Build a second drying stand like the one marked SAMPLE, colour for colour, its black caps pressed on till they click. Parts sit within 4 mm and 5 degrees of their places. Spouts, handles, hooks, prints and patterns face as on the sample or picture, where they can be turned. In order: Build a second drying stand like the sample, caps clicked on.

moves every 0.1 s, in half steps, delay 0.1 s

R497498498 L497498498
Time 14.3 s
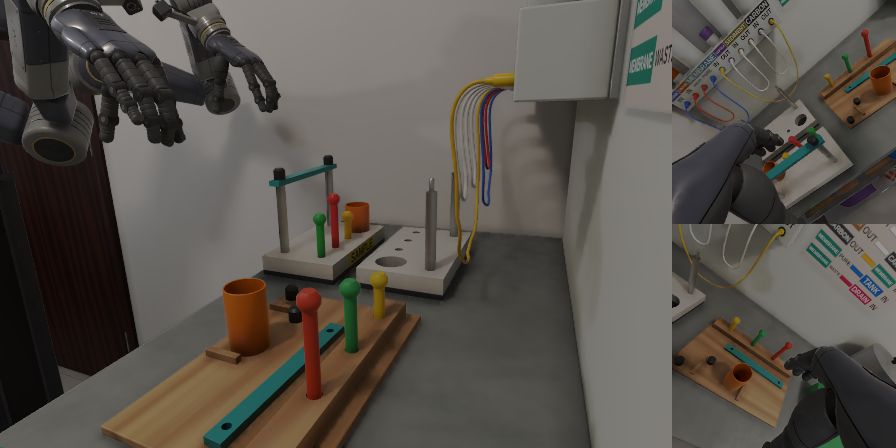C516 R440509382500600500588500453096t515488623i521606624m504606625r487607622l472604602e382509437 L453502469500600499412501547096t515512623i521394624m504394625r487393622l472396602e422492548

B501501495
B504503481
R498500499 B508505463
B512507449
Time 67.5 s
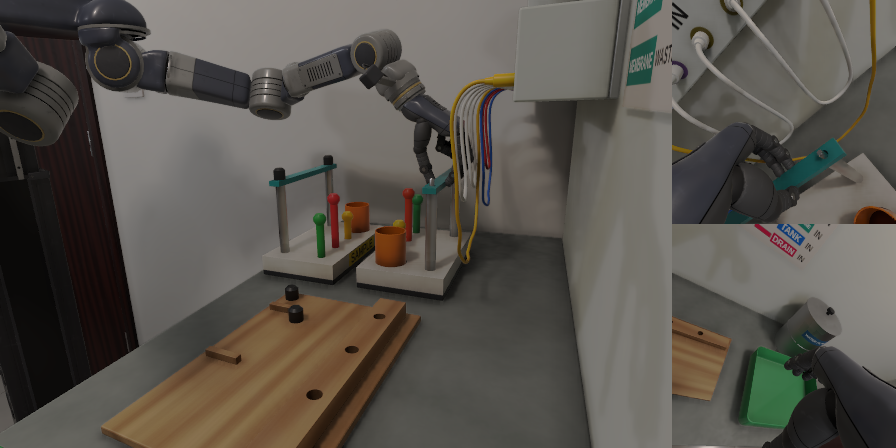C516 R419497342500600500571500429096t515488623i521606624m504606625r487607622l472604602e391499411 L542535434503600505410500543017t515468624i523437625m506437625r490457556l478458551e463497498

Le504474505
Le504462508
Le504454508
Le503452507
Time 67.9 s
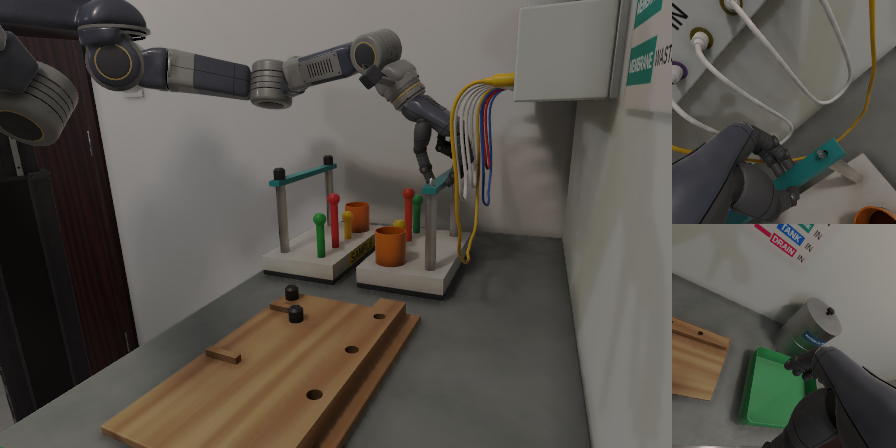C516 R419497342500600500571500429096t515488623i521606624m504606625r487607622l472604602e391499411 L542535434503600505410500544017t515468624i523437625m506437625r490457556l478458551e464489500

Le504448501
Le503450500
Re500498500 Le501452496
Le499462494
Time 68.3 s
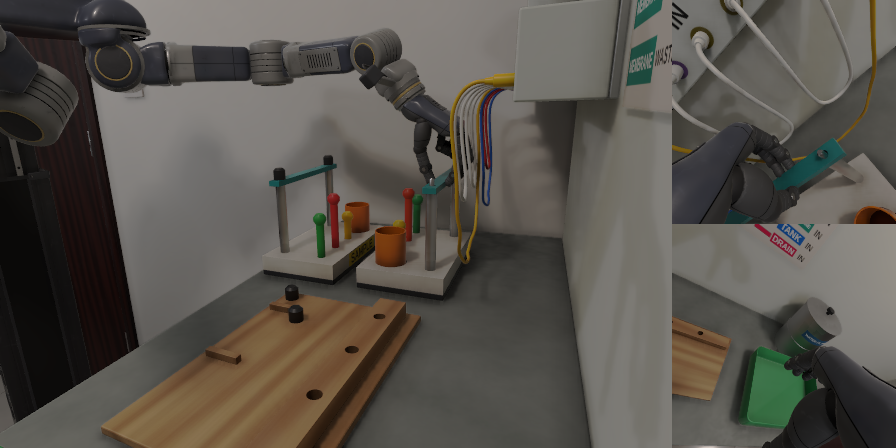C516 R419497342500600500571500429096t515488623i521606624m504606625r487607622l472604602e391499411 L542535434503600505410500544017t515468624i523437625m506437625r490457556l478458551e464477501

L497496500
hold
hold
Lt502478492
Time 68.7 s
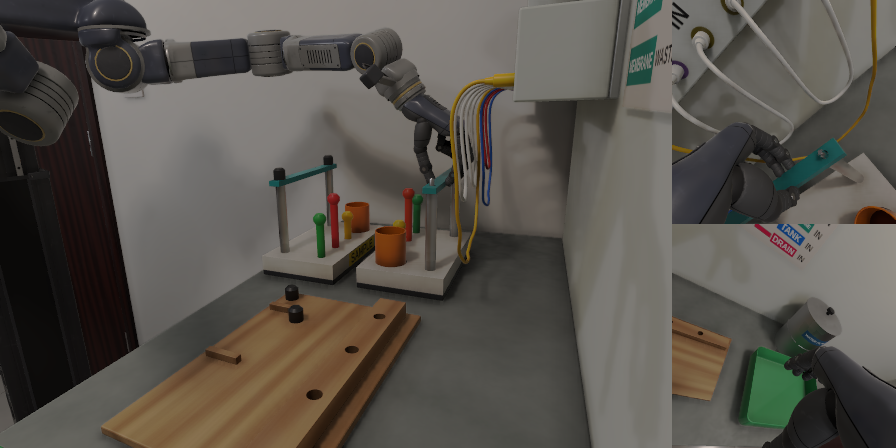C516 R419497342500600500571500429096t515488623i521606624m504606625r487607622l472604602e391499411 L542535434502600505410500544017t515468624i523437625m506437625r490457556l478458551e464475500

L496500499t502481494i499508498m500508497r500500501
Lt501493497i500502499m500501499r500502504l500501501
L497498500t500505500i500495500m501495500r500502508l501502505
L497494500t500508500i500493500m501493500r500502508l501502508
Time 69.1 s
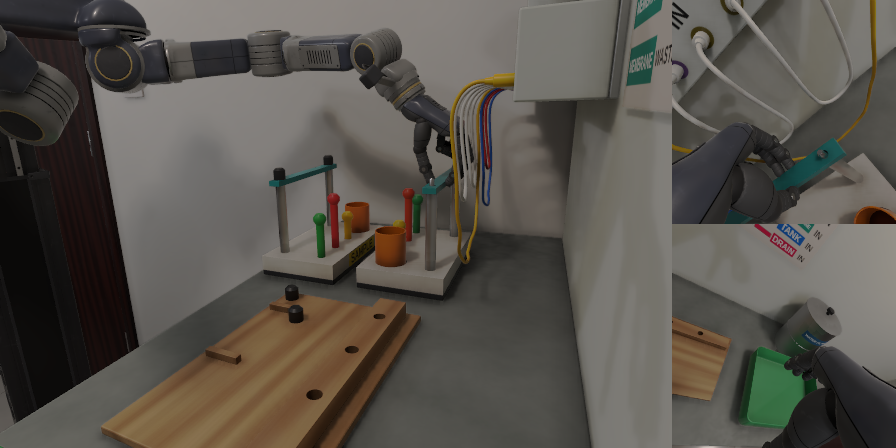C516 R419497342500600500571500429096t515488623i521606624m504606625r487607622l472604602e391499411 L542535434503600505410500544019t515469624i524435625m506435625r490459560l478460553e464475500

L496474499t500509500i500493500m501493500
L488454496t500506500i500496500m500497500r500501503
L464448482498498499500t500502500i500499500
L435452464e495462504
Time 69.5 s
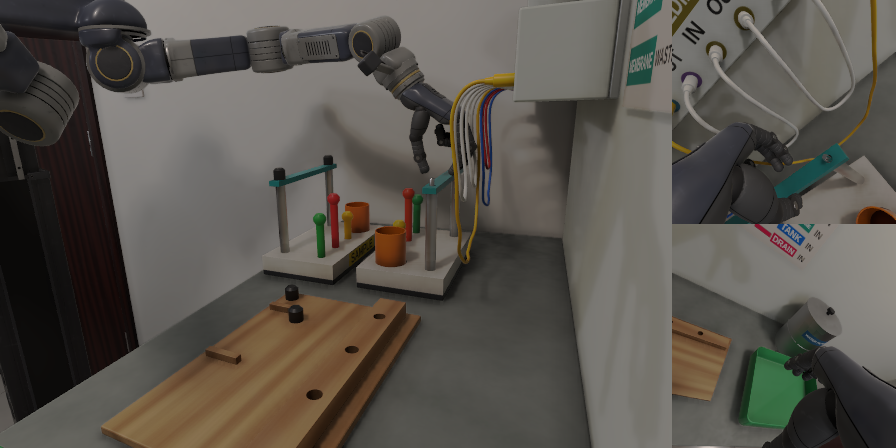C516 R419497342500600500571500429096t515488623i521606624m504606625r487607622l472604602e391499411 L539528432503600505410500543034t515478624i523429625m507429625r490460566l479461559e464471502

L417472452e496466499
L407500448499498502500e501492496
L407526445e505518493
L411540445496500502500e508520486
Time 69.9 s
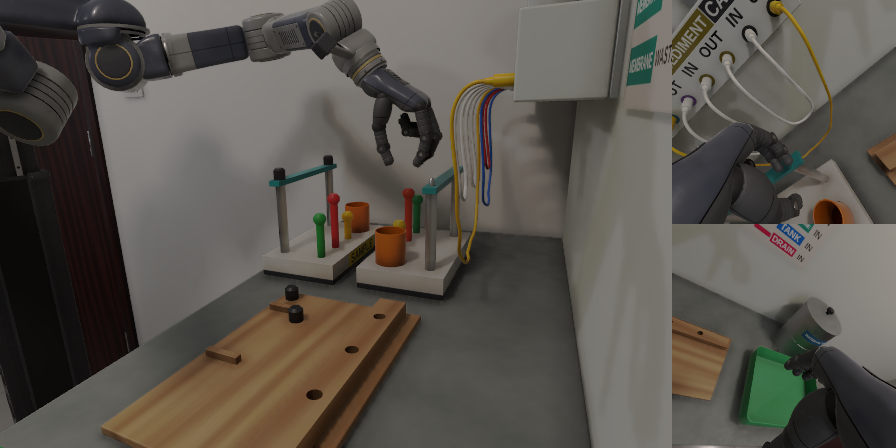C516 R418497342500600500571500429096t515488623i521606624m504606625r487607622l472604602e391499411 L520527420502600504409501542033t515477624i523429625m506429625r490460566l479461559e463468502

L416550449
L418556450499498502500
L417562452499498502500
L419562451497498500500e512530455
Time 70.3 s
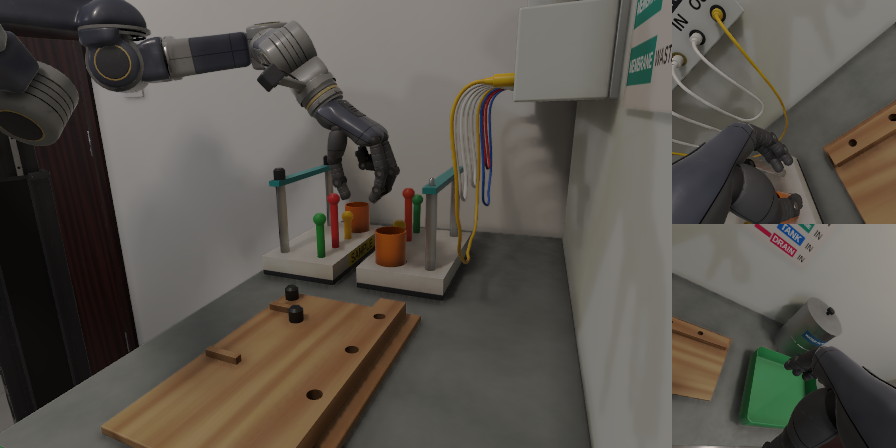C516 R419497342500600500571500429096t515488623i521606624m504606625r487607622l472604602e391499411 L503539409501600502409500542033t515477624i523429625m506429625r490460566l479461559e465474496

L423566453e511532449
L426568456497498500500e510540451
L431572459e505548450
L439574465e502552448
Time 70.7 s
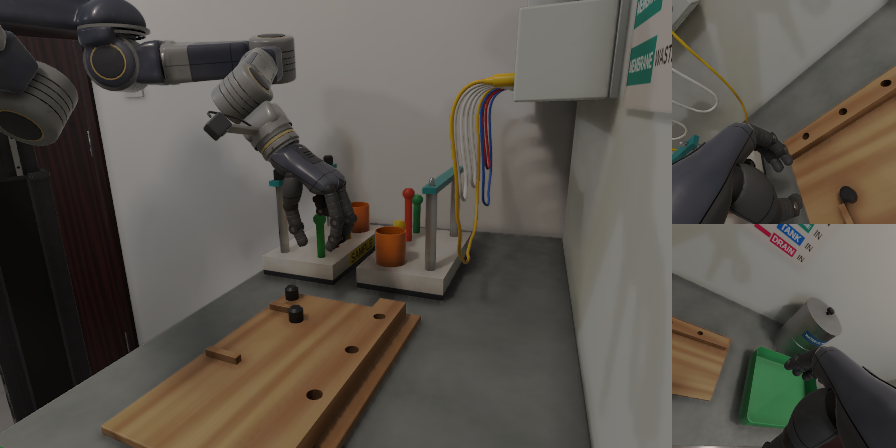C516 R419497342500600500571500429096t515488623i521606624m504606625r487607622l472604602e391499412 L487555399501600500409500540033t515477624i523429625m506429625r490460566l479461559e467482486

L458564476499500502500e499544463
L478548487
L491526496
hold
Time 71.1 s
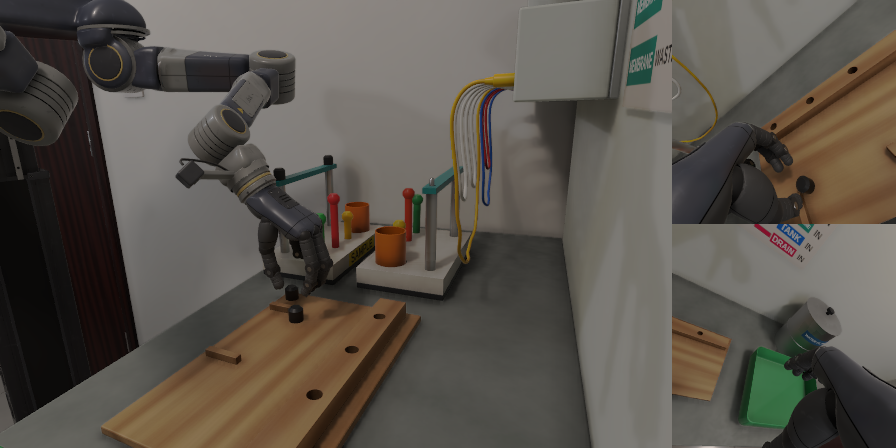C516 R419497342500600500571500429096t515488623i521606624m504606625r487607622l472604602e391499412 L481566395500600500409500540033t515477624i523429625m506429625r490460566l479461559e467489480

hold
hold
hold
hold
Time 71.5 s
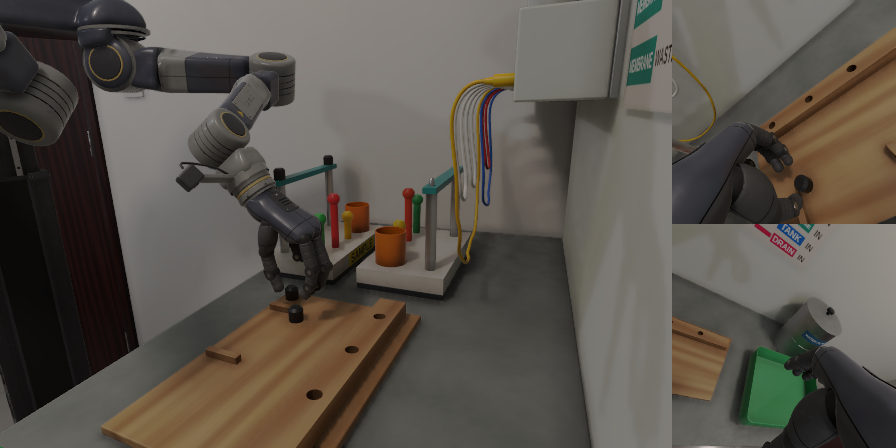C516 R419497342500600500571500429096t515488623i521606624m504606625r487607622l472604602e391499412 L481566395500600500409500540033t515477624i523429625m506429625r490460566l479461559e467489481

L498510499500498500500
L498524499500496500500
L498530499
L498530499t500496500i500503500m500503500
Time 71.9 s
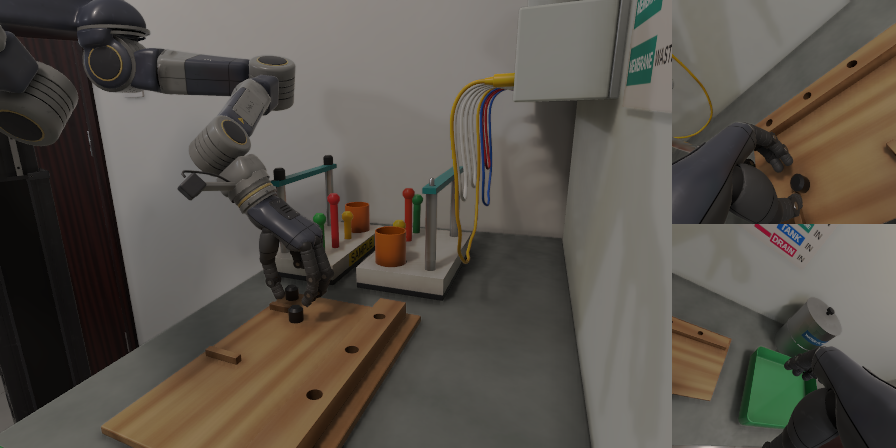C516 R419497342500600500571500429096t515488623i521606624m504606625r487607622l472604602e391499412 L481570395500600500408500539033t515477624i523429625m506429625r490460566l479461559e467492479

L497526500t500495500i500504500m500504500e497514491
L497518500t500495500i500504500m500504500e499506492
L497508500t500496500i500504500m500504500
Lt500496500i500504500m500504500
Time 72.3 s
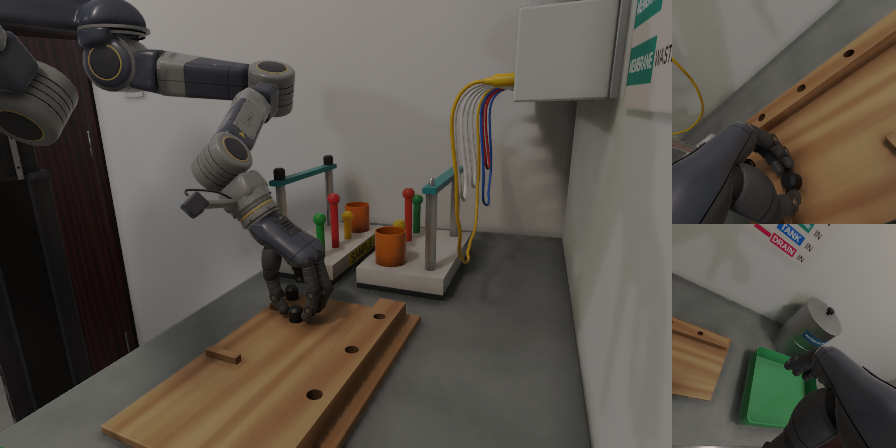C516 R419497342500600500571500429096t515488623i521606624m504606625r487607622l472604602e391499412 L481575395500600500408500539023t515472624i523434625m506434625r490460566l479461559e466494478

Lt500496500i500504500m500504500
Lt500496500i500504500m500504500
Lt500501500i500504500m500504500
Lt500498500i500501500m500501500
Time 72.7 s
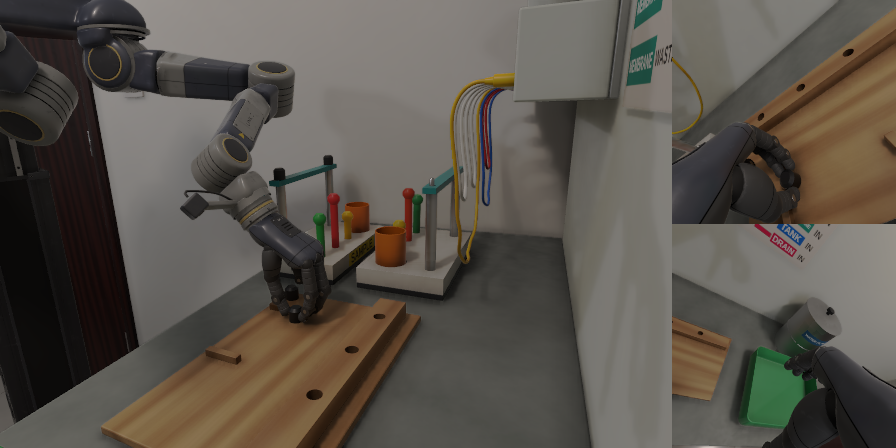C516 R419497342500600500571500429096t515488623i521606624m504606625r487607622l472604602e391499412 L481575395500600500408500539017t515470625i524437626m506438625r490460566l479461559e466494479

Lt501490498i499503499m500503499r500499499l500500499
Lt502483495i499505498m500505498r500500497l500500497
L497494500t502482494i499507498m499507497l501500497
L499478502t501482494i499509497m499509496r500500497
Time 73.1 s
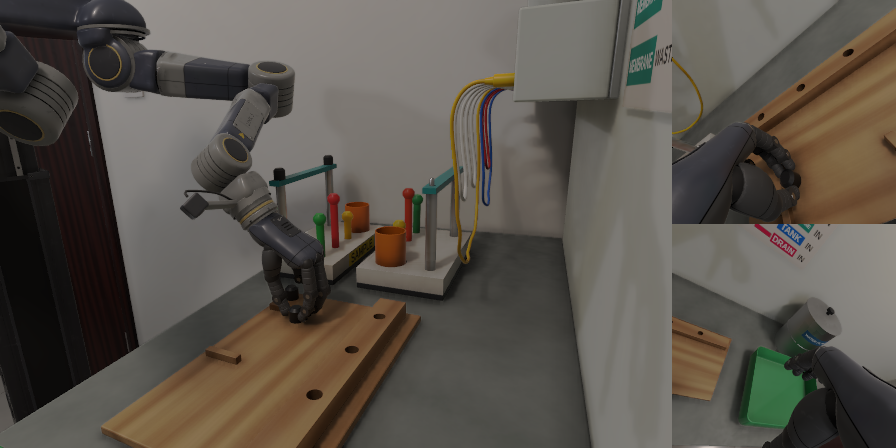C516 R419497342500600500571500429096t515488623i521606624m504606625r487607622l472604602e391499412 L481574395500600500408500539015t515467624i524437625m506438625r490460563l479461557e466494479

L501458506t501484495i499510497r500500497l501499498
L516440523501498498500l500500498
L530428541r500500497l500500498e504452547
L544432560500496500500r500499497l500500498e500446563
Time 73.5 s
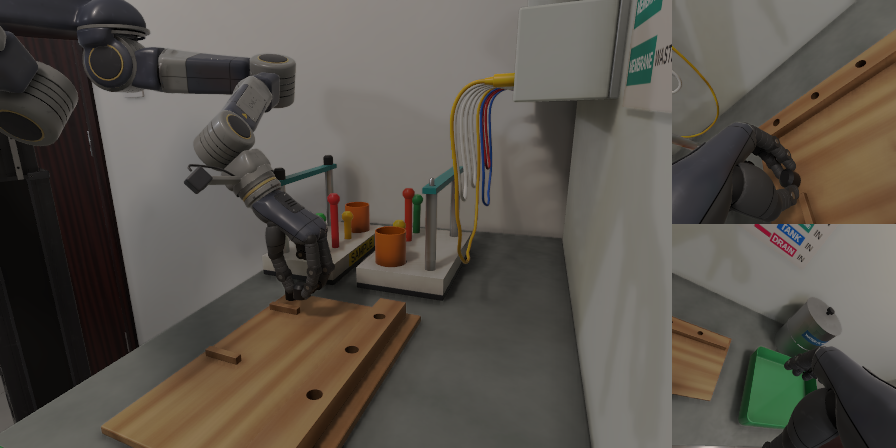C516 R419497342500600500571500429096t515488623i521606624m504606625r487607622l472604602e391499412 L485563400500600500407500538014t515467624i524438625m506438625r490460560l479460555e467487485

L551440570e494454569
Re500500500 L556446573500498500500r500499498l500499498e487462571
L558450574500496500500e482468571
L558452574500496500500e480468564
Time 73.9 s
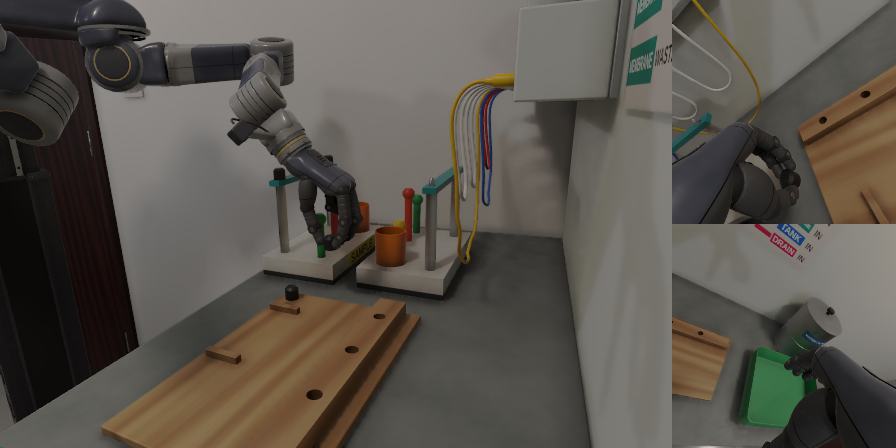C516 R419497342500600500571500429096t515488623i521606624m504606625r487607622l472604602e391499412 L498550416500600500406500535014t515467624i524438625m506439625r490459558l478459552e464478501

L557454576500496500500r500499498l500499499e477466557
L558452577500496500500
L558454577502496501500
L559454576500496500500r500498499
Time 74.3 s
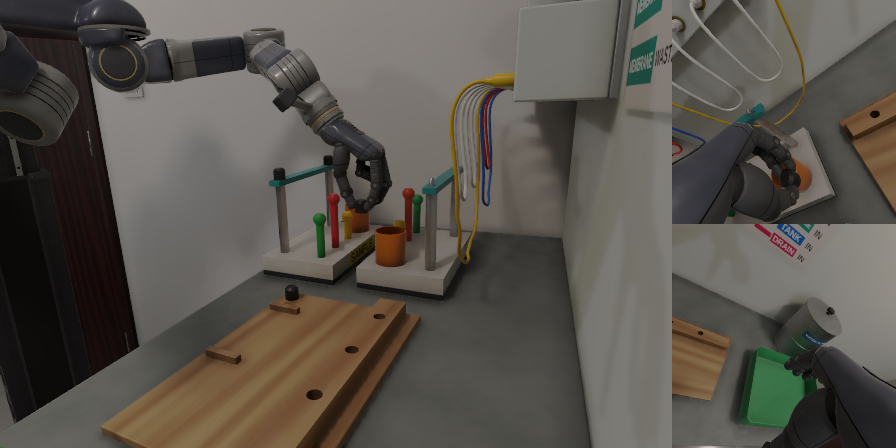C516 R419497342500600500571500429096t515488623i521606624m504606625r487607622l472604602e391499412 L511541433500600500405500533014t515467624i524438625m506439625r490458556l478459551e459472514

L558456577500496500500e478484536
L559456576e479482530
L561456574500496500500e484492523
L563456573e490498515
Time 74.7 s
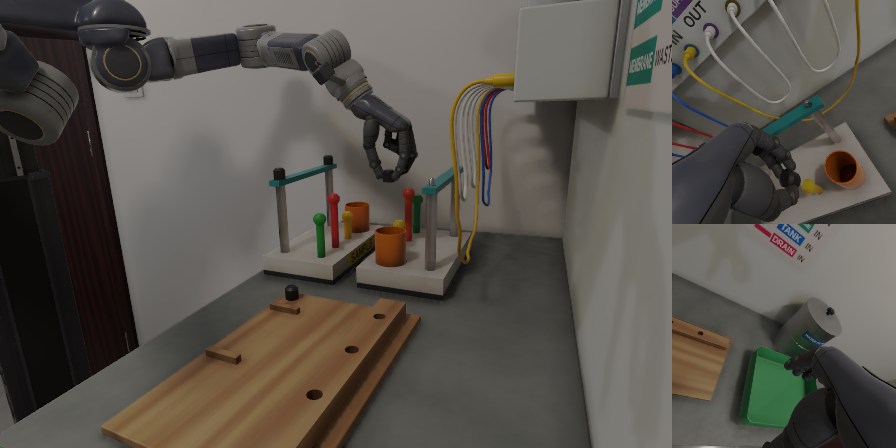C516 R419497342500600500571500429096t515488623i521606624m504606625r487607622l472604602e391499412 L525531450500600500405500530014t515467624i524438625m506439625r490457556l478458551e454469521

L566458570501496498500e495500507
L571458566e502504497
L575462560500498500500e513508482
L581468544500498500500
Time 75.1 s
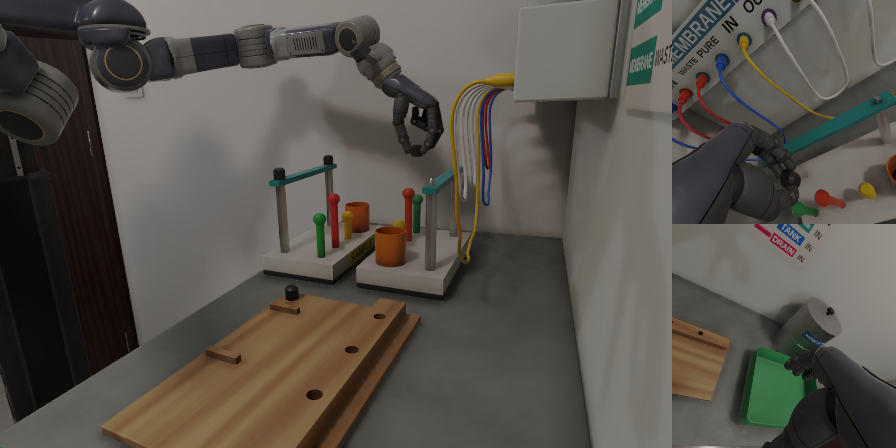C516 R419497342500600500571500429096t515488623i521606624m504606625r487607622l472604602e391499411 L541523465500600500404500528014t515467624i524438625m506439625r490457556l478458551e454469521

L583476528
L565490504501498498500
L544502486
L521502488
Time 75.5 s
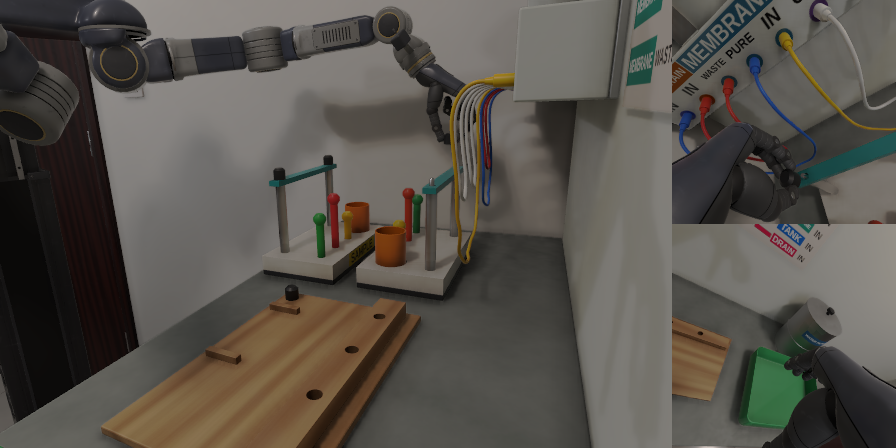C516 R419497342500600500571500429096t515488623i521606624m504606625r487607622l472604602e391499411 L557521467499600500404499527014t515467624i524438625m506439625r490457556l478458551e461473509

hold
hold
hold
hold
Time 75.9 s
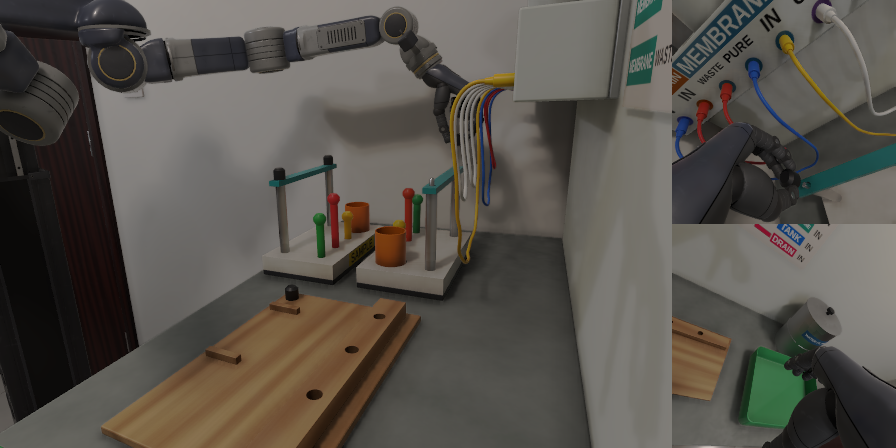C516 R418497342500600500571500429096t515488623i521606624m504606625r487607622l472604602e391499412 L557521467500600500404500526014t515467624i524438625m506439625r490457556l478458551e461473508

hold
hold
hold
hold
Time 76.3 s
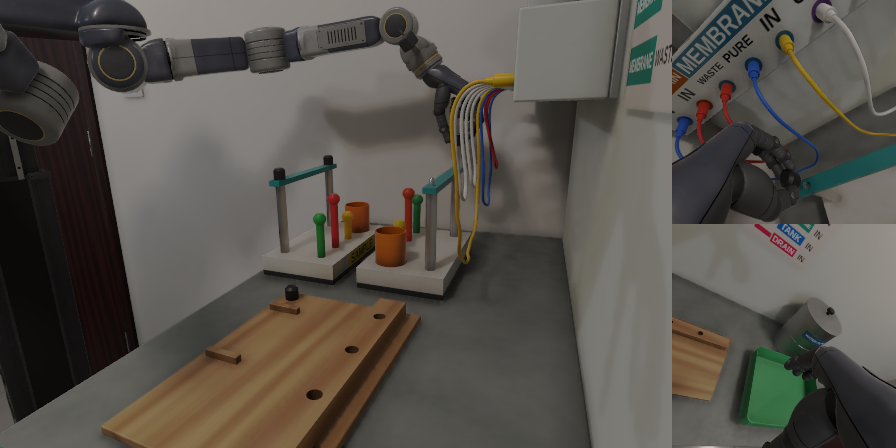C516 R419497342500600500571500429096t515488623i521606624m504606625r487607622l472604602e391499411 L557521467500600500404500526014t515467624i524438625m506439625r490457556l478458551e461473508

L497514500
L497530500
L497532500
L497522500e502510497
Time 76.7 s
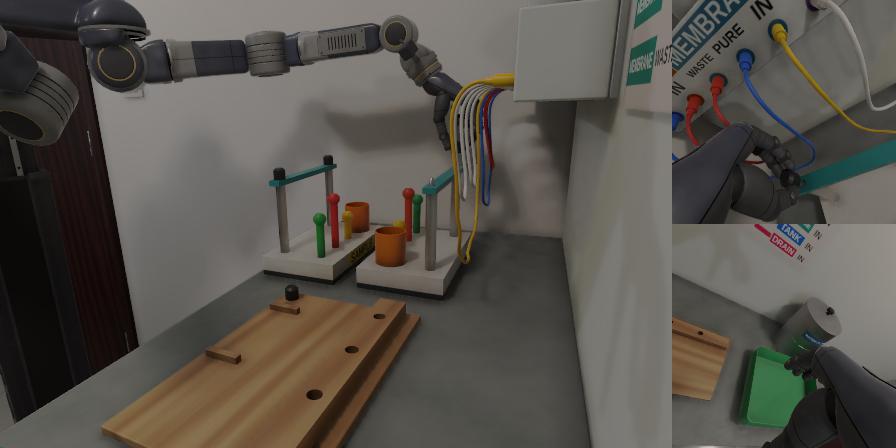C516 R419497342500600500571500429096t515488623i521606624m504606625r487607622l472604602e391499411 L558526467500600500404500526014t515467624i524438625m506439625r490457556l478458551e462476508

L496516499e503506495
L496512499e501502496
L496508499e505508493
L497504500e505510493
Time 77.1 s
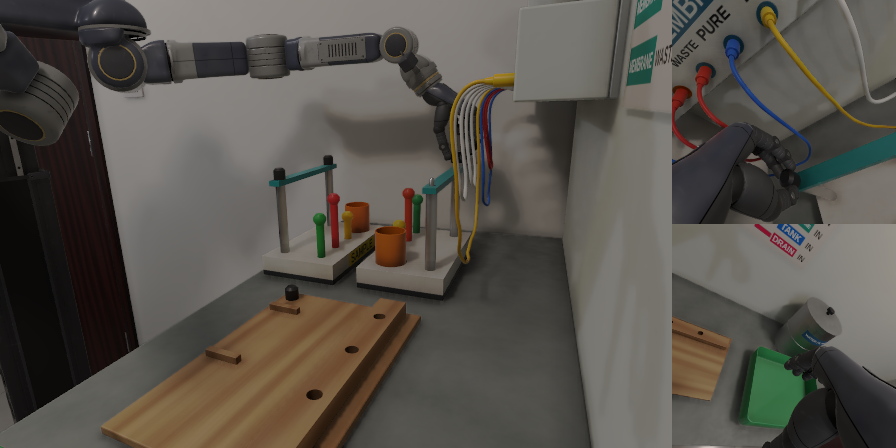C516 R419497342500600500571500429096t515488623i521606624m504606625r487607622l472604602e391499412 L558530467500600500404500526014t515467624i524438625m506439625r490457556l478458551e462477508

Le501502496
hold
hold
hold
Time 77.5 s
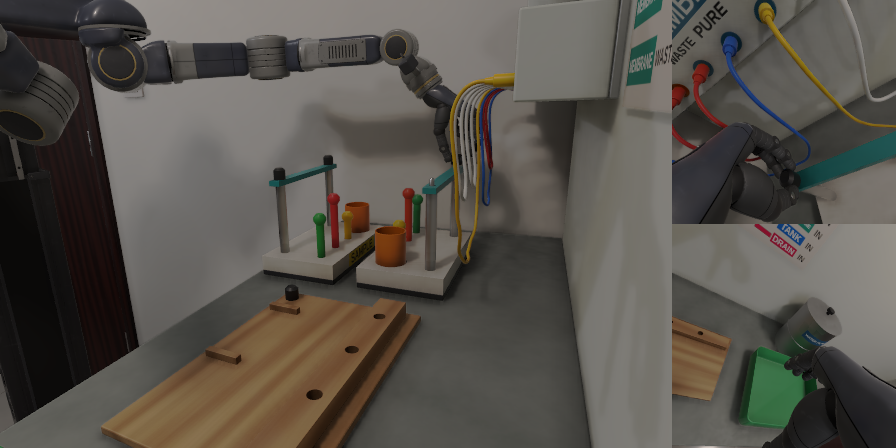C516 R419497342500600500571500429096t515488623i521606624m504606625r487607622l472604602e391499412 L558530467500600500404500526014t515467624i524438625m506439625r490457556l478458551e462477508

hold
hold
L494496501
hold
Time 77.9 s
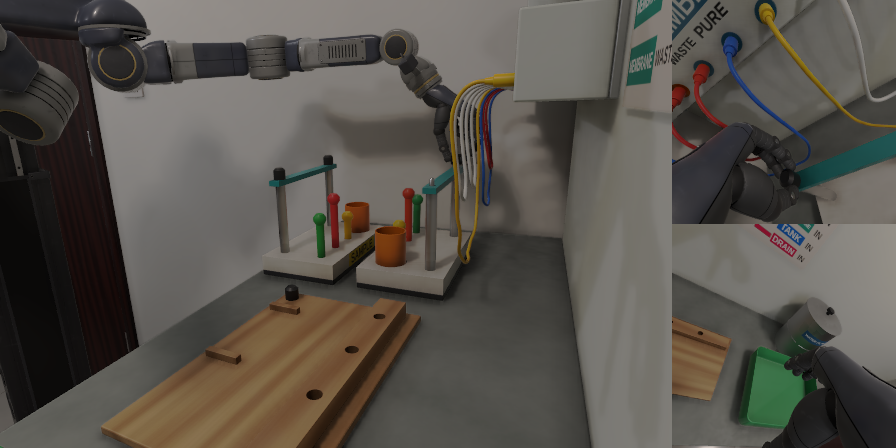C516 R419497342500600500571500429096t515488623i521606624m504606625r487607622l472604602e391499412 L557530467500600500404500526014t515467624i524438625m506439625r490457556l478458551e462476508

hold
hold
L496500499
L496504499m500508497
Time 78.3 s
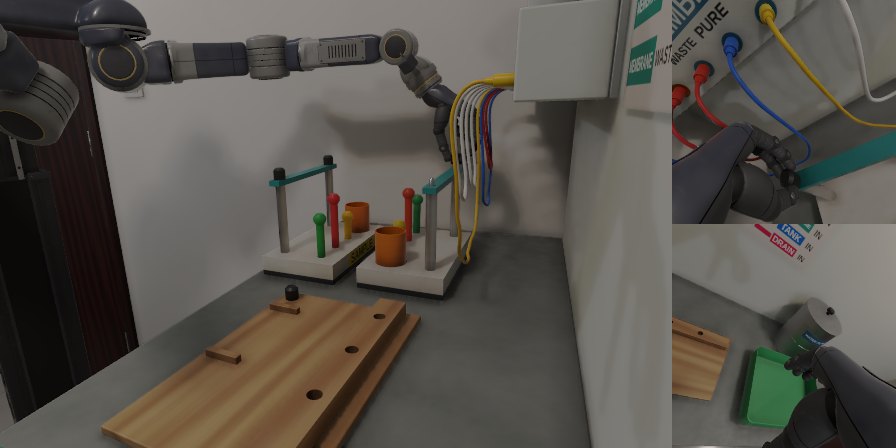C516 R419497342500600500571500429096t515488623i521606624m504606625r487607622l472604602e391499412 L557530467500600500404500526014t515467624i524438625m506439625r490457556l478458551e462476508

L496504499t501489496i498505498m500505498r499501502l500501501
L496502499t500499499i499499500m500499500r500502506l501502503
Lt500506500i500495500m500495500r500501506l501502507
L494496501t500506500i500495500m500494500r500502508
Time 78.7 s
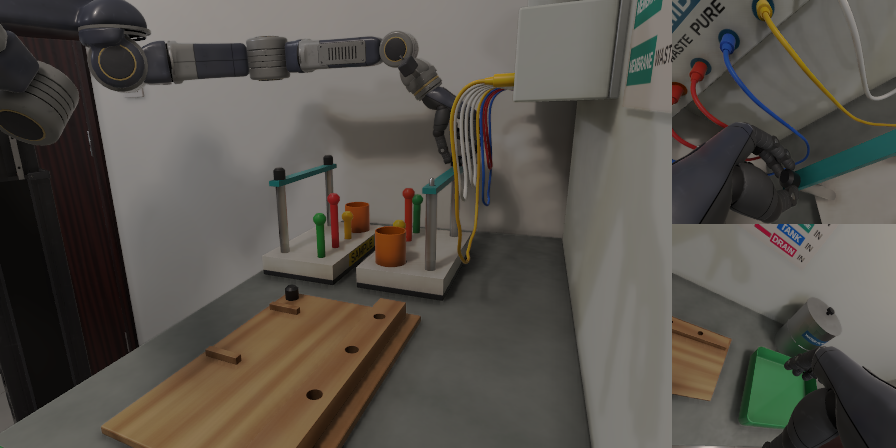C516 R419497342500600500571500429096t515488623i521606624m504606625r487607622l472604602e391499412 L557531467500600500404500526018t515469624i524436625m506436625r490458560l479461555e462477508

L496494502t500506501i500496500m501495500
L497492500t500503500i500498500m501498500l500500502
L496488499t500501500
L496482499i500501500m500501500l500500501
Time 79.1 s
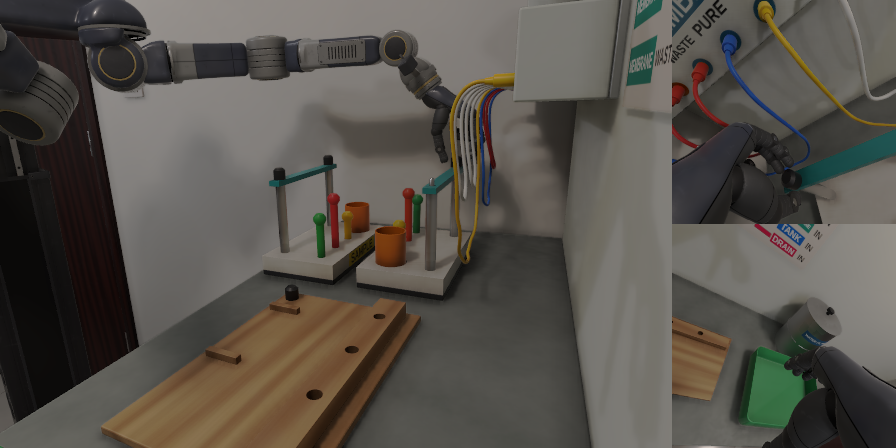C516 R419497342500600500571500429096t515488623i521606624m504606625r487607622l472604602e391499412 L557530467500600500404500526027t515474624i524432625m507432625r490460566l478461559e462477509

L497480500
L497480500t500496500i500504500m500504500
L497484498i500505500m500505500
L497490498t500496500i500505500m500505500
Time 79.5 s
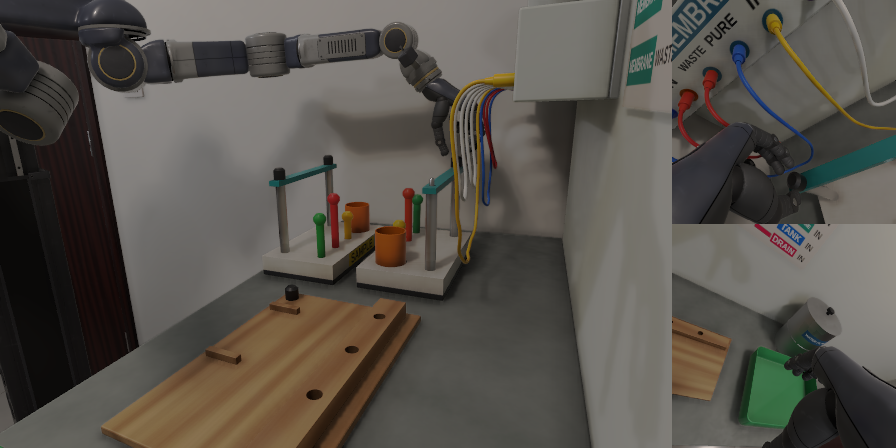C516 R419497342500600500571500429096t515488623i521606624m504606625r487607622l472604602e391499412 L557526467500600500404500526021t515471624i524435625m507435625r490460566l478461559e462475508

Lt500496500i500505500m500505500
Li500505500m500505500
L497498500t500496500i500505500m500505500
L498500499t500496500i500505500m500505500
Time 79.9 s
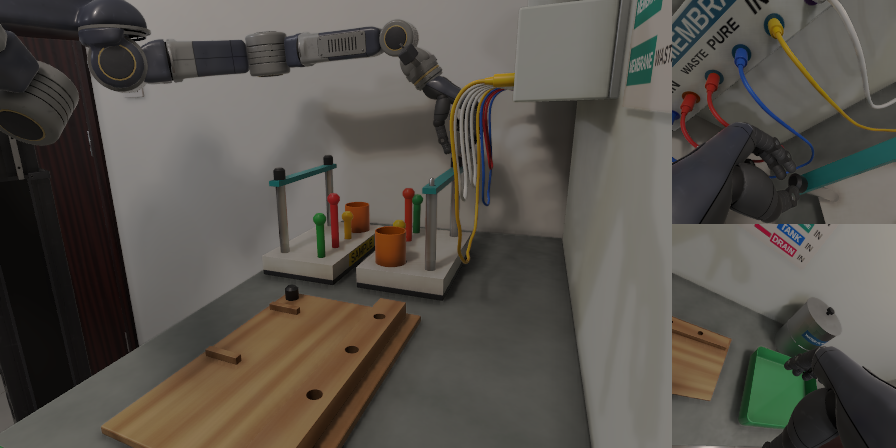C516 R419497342500600500571500429096t515488623i521606624m504606625r487607622l472604602e391499412 L558526467500600500404500526011t515467624i524441626m507442625r490460566l478461559e462475508

Lt500496500i500505500m500505500
Lt500496500i500506500m500505500
Lt500496500i500506500m500505500
Lt500496500i500506499m500505500
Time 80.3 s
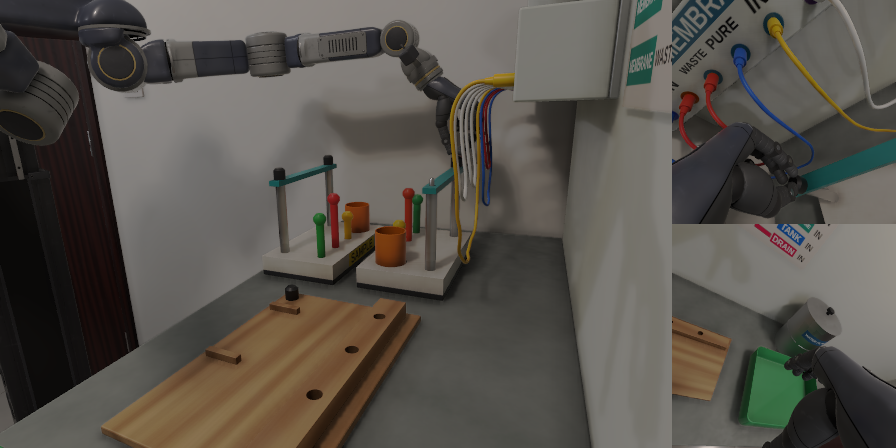C516 R419497342500600500571500429096t515488623i521606624m504606625r487607622l472604602e391499412 L558527466500600500404500526000t515463624i524448626m507448625r490460566l478461559e462475508

Lt500496500i500506499m500506500
Lt500496500
L494502501t500495500
L494506501t500498499i499498500m499498499
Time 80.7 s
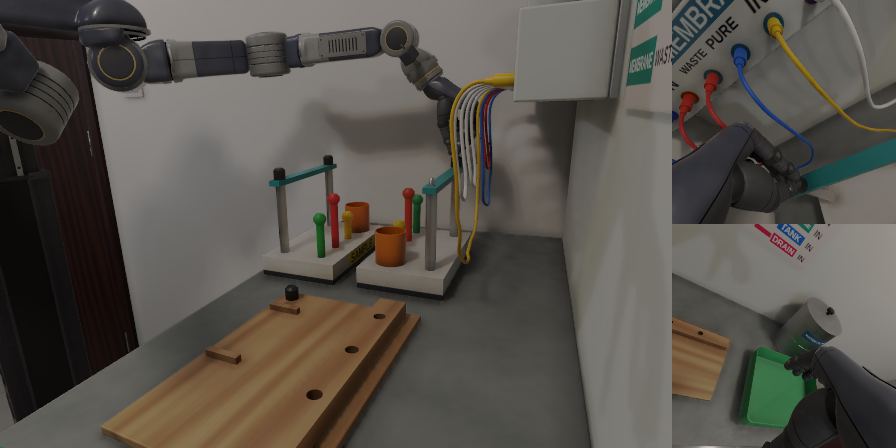C516 R419497342500600500571500429096t515488623i521606624m504606625r487607622l472604602e391499412 L558527466500600500404500527000t515461625i524453625m507452626r490460566l478461559e462475508

L497512500t500498499
L497520500i500497501
L497526500t501489497i499501499m500501499
L496534502t503475490i498508496m499507497r500500497l501500498
